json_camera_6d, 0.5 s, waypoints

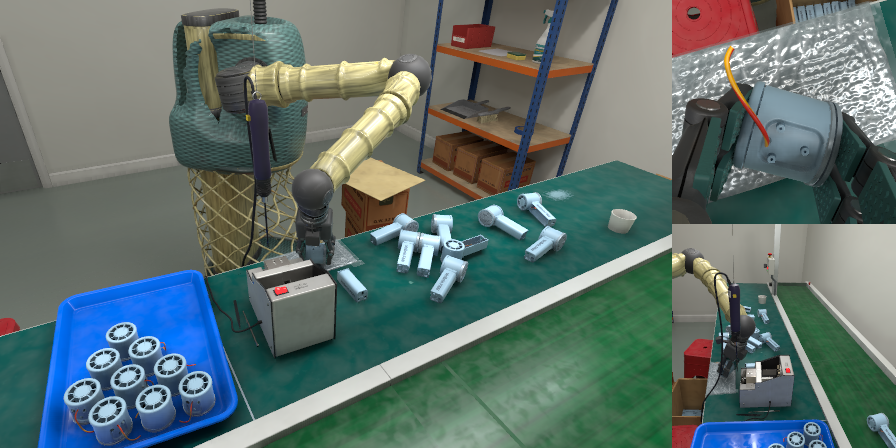R -49 71 1091, 0 62 79, 100 6 -5, 51. Camera 672, 2 -85 -52
{"arm": {"position": [-0.049, 0.071, 1.091], "rotation": [0.080, -0.783, 0.617, 0.997, 0.063, -0.049], "gripper": 0.051}}

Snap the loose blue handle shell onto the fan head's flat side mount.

{"arm": {"position": [-0.050, 0.073, 1.093], "rotation": [0.097, -0.780, 0.618, 0.995, 0.069, -0.069], "gripper": 0.065}}
